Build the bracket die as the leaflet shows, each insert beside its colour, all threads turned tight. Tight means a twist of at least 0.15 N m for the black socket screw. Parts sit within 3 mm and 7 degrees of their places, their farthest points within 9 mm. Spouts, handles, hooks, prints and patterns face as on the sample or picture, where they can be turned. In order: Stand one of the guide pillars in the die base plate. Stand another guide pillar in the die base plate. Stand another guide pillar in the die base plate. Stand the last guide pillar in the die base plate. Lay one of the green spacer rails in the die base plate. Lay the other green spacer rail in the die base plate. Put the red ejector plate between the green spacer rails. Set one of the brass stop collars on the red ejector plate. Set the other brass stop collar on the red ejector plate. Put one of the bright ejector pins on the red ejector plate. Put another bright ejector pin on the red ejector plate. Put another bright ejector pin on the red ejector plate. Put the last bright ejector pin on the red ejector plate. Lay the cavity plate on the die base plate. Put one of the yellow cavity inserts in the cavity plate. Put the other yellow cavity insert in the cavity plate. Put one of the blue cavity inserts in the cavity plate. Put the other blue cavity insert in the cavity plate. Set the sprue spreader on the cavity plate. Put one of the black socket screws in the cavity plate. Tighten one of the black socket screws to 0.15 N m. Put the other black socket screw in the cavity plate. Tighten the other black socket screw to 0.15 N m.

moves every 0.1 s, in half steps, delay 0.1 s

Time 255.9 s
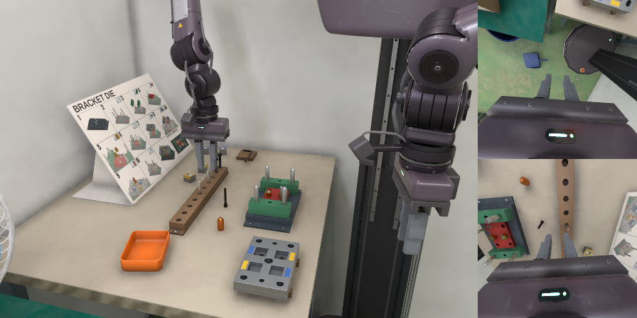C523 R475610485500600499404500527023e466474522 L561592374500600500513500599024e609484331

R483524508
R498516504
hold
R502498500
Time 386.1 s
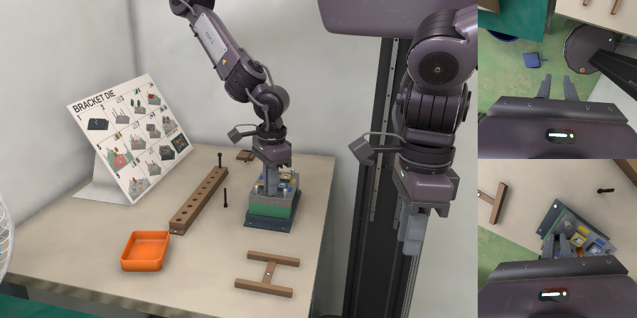C523 R516616462500600500471500596011e470509517 L561592374500600500513500599024e609485331

R504498501500526500500
hold
hold
R502500502
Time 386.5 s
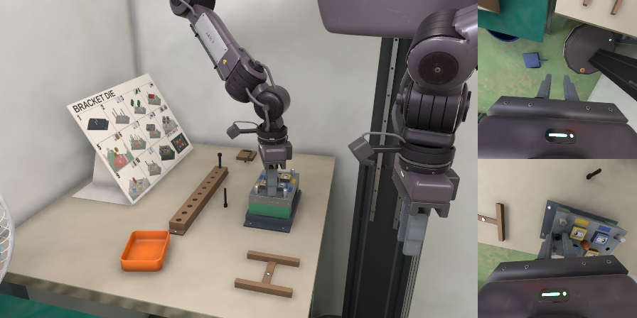C523 R516616462500600500492500600018e471509517 L561592374500600500513500599024e609485331

hold
hold
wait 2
R502500500500452500500
R502500500500404500500
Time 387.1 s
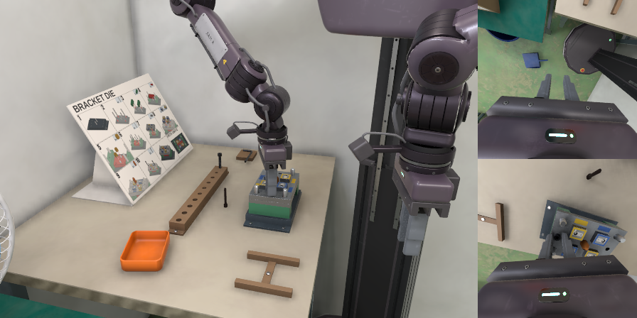C523 R516616462500600500491500600018e471509517 L561592374500600500513500599024e609485331

R502498500500388500500
R502498502500386500500
R502500502498386500500
R502500502498386500500
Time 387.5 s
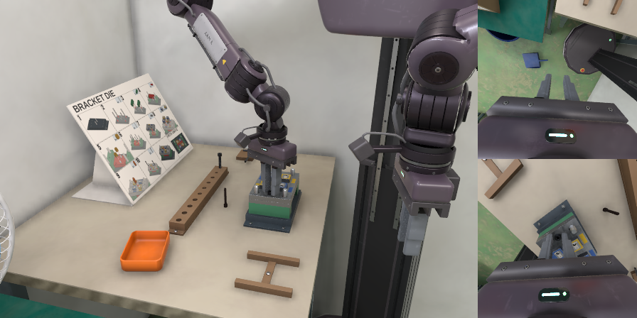C523 R516616462500600501423500564018e469509515 L561592374500600500513500599024e609485331

R502500502500388502500
R502498500500388502500
R502498500500386500500e486498482
R502500502500386500500
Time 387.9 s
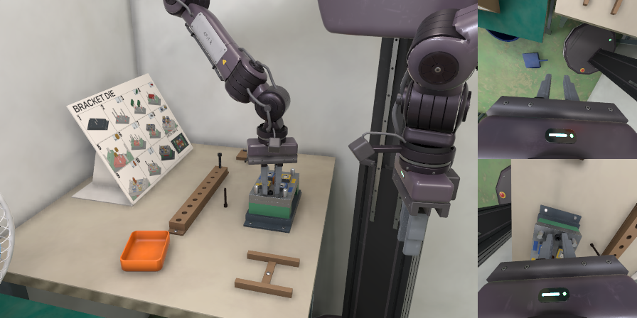C523 R516616462499600500402499483018e467508513 L561592374500600500513500599024e609485331

R502500500500388500500
R504500501500388500500
R502500502498386500500
R502498502498386500500
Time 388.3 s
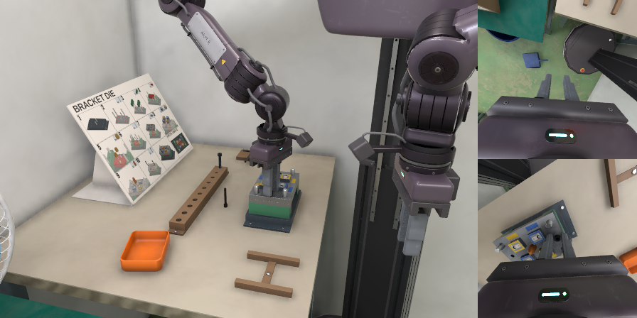C523 R516616462500600500449500414018e465508510 L561592374500600500513500599024e609485331

R502498500500388500500
R502500500500386500500
R502500502498386500500e488494482
R502500502498388500500
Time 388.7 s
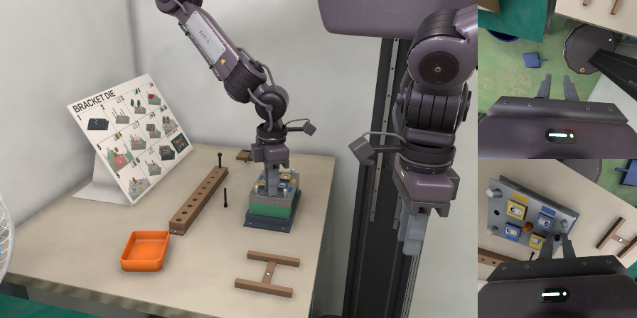C523 R516616462500600500534500406018e463507508 L561592374500600500513500599024e609485331

R502498500498388500500
R504498502500386500500
R502500502500386500500
R502500500498386500500
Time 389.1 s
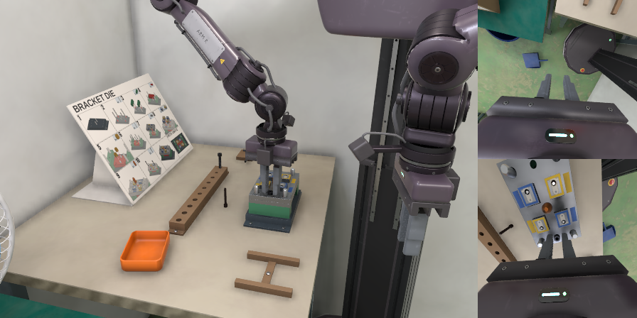C523 R516616462501600500593499464018e461506505 L561592374500600500513500599024e609485331

R502500500498388500500e489494478
R502498500500394500483
R502500502500430502500
R504500502500480500500
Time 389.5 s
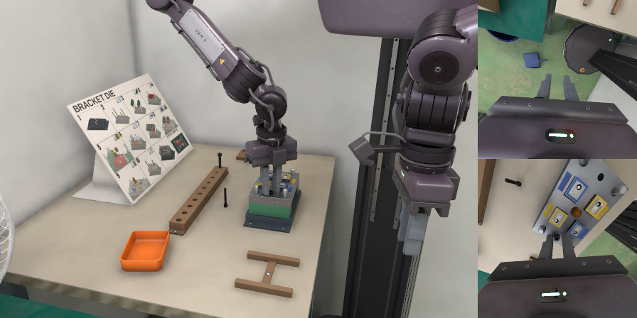C523 R516616462501600500589499546018e459505500 L561592374500600500513500599024e609485331

R504500502500540500500
R504500502500588500500
R504500502500608500500
R504500502500612500500
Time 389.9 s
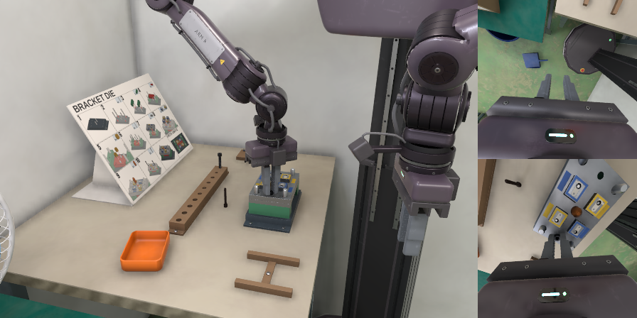C523 R516616462500600500597500526011e460505502 L561592374500600500513500599024e609485331

R504500502500612500500
R504500502500610500500
R504500502500612498500
R506500503500612498500e507504507
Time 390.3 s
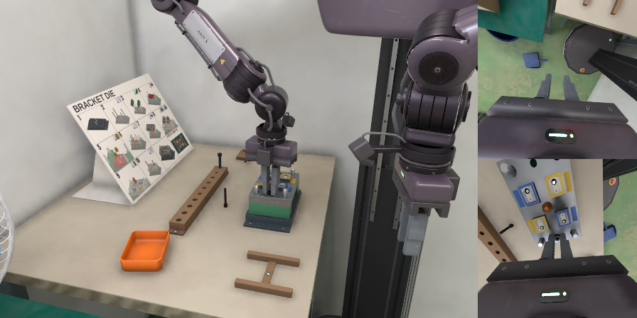C523 R516616462500600499584500445011e462506506 L561592374500600500513500599024e609485331

R506500503502612500500
R506500503502612500500
R506500503500612500500
R506500501500612498500
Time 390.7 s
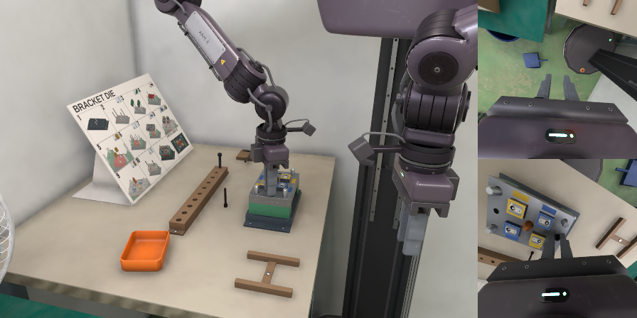C523 R516616462499600500514500401011e463507508 L561592374500600500513500599024e609485331

R504500501500612498500
R504500502500606500500
R502500502500566500500
hold
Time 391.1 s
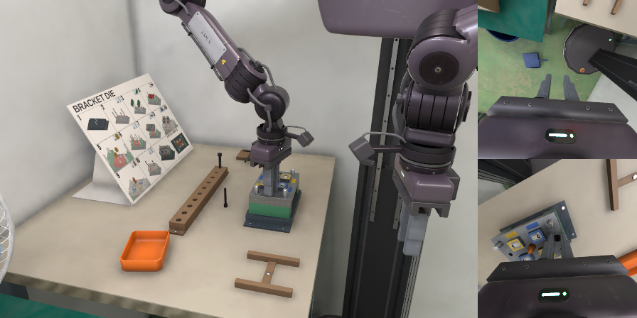C523 R516616462500600499437499422012e466508511 L561592374500600500513500599024e609485331

R501500504502504500500
hold
hold
R501500504500542500500e498500498
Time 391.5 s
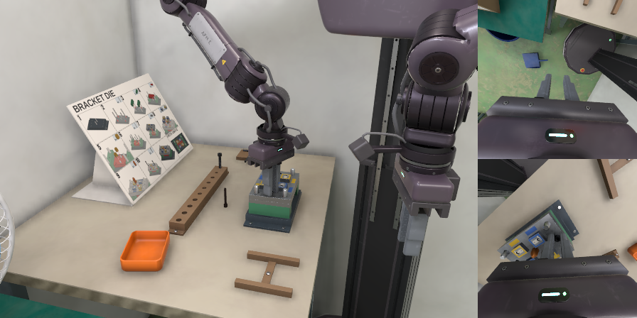C523 R516616462500600500429500429012e466508511 L561592374500600500513500599024e609485331

R501500504500586500500
R504500502502600500500
R504500502502602500500
R504500502500606500500
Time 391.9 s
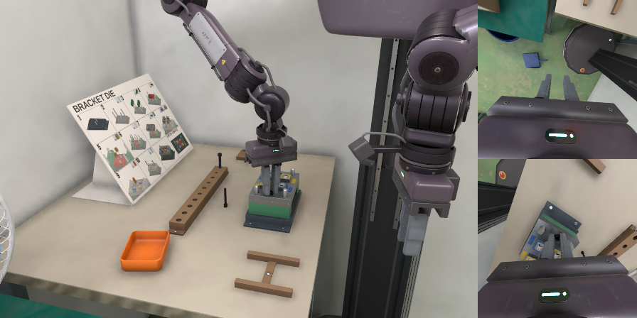C523 R516616462499600500404500472011e466508512 L561592374500600500513500599024e609485331

R504500502500604500500
R504500501500604498500
R504500501500596500500
R502500500500560500500
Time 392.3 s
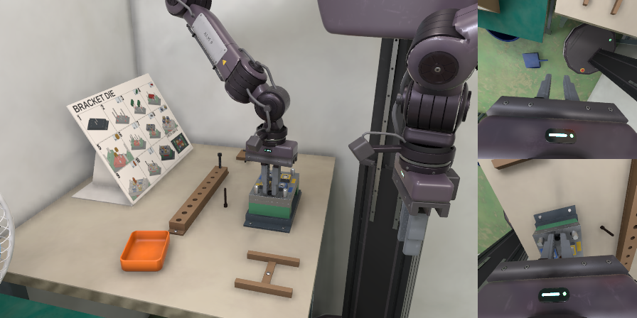C523 R516616462500600501413500550011e469509515 L561592374500600500513500599024e609485331

hold
hold
hold
R502500498500550500500
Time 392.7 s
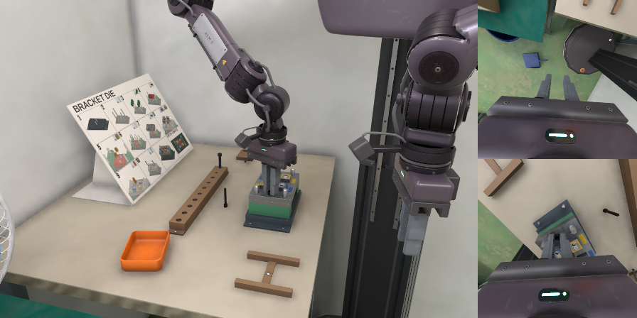C523 R516616462500600501429500570011e469509516 L561592374500600500513500599024e609485331

R502500498500590500500e503502504
R502500500500566500500
hold
hold
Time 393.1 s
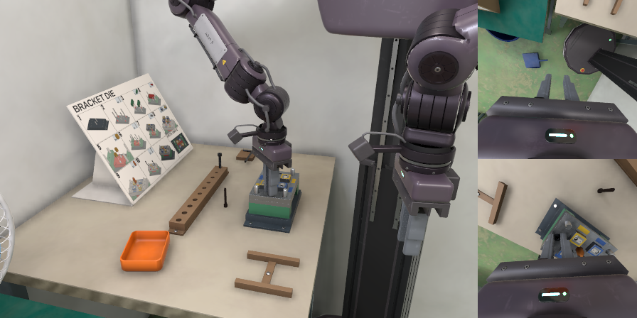C523 R516616462500600501464500593012e470509516 L561592374500600500513500599024e609485331

hold
R502498500500502502510
R502498500500502502506
hold
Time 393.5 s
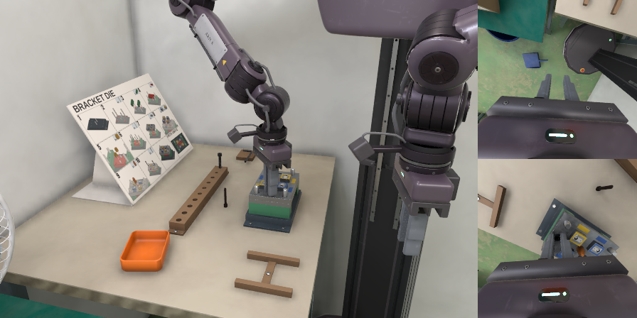C523 R516616462500600501466499594012e470509517 L561592374500600500513500599024e609485331

hold
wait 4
R504498502
hold
R502490502
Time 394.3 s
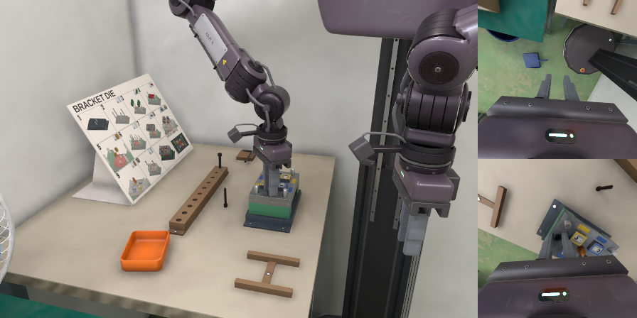C523 R516616462500600501466499594018e470509517 L561592374500600500513500599024e609485331

R502476502
R496460512500496500509
R488444529500492500500
R477450552500486500500
